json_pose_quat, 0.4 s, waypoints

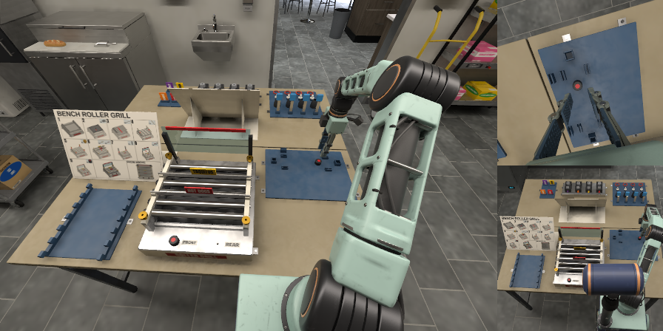R 628 -154 102, -2 1 -100, -100 -1 2, 38. Base. Head 3 50. Camera -2 139 717, 64 3 -76, 5 -100 0
{"arm": {"position": [0.628, -0.154, 0.102], "rotation": [0.003, 0.710, -0.704, -0.008], "gripper": 0.038}, "base": [0.000, 0.000, 0.000], "head": [0.052, 0.869]}

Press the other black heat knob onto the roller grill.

{"arm": {"position": [0.635, -0.159, 0.087], "rotation": [0.000, 0.710, -0.704, -0.002]}}
